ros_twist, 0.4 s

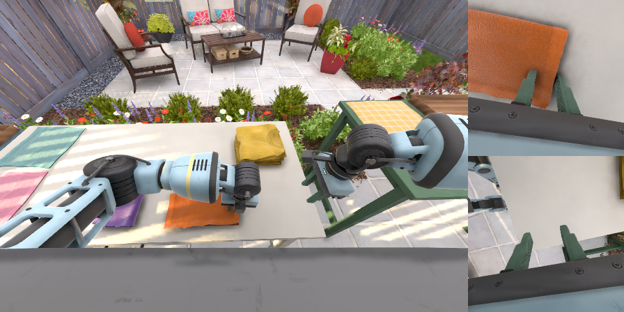R 377 -228 919, 1 21 -98, 100 0 1, 45. L 371 -4 796, 1 14 -99, -2 -99 -14, 31. Base. Head 0 52. Camera 161 0 1363, 62 0 -78, 0 -100 0

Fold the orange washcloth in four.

right_twist: {linear: {x: 0.000, y: 0.000, z: 0.000}, angular: {x: 0.00, y: 0.00, z: 0.00}}
right_gripper: {position: 0.045}
left_twist: {linear: {x: 0.000, y: 0.013, z: -0.002}, angular: {x: 0.00, y: 0.00, z: 0.00}}
left_gripper: {position: 0.021}
cmd_vel: {linear: {x: 0.000, y: 0.000}, angular: {z: 0.000}}
head: {pan: 0.00, tilt: 0.00}
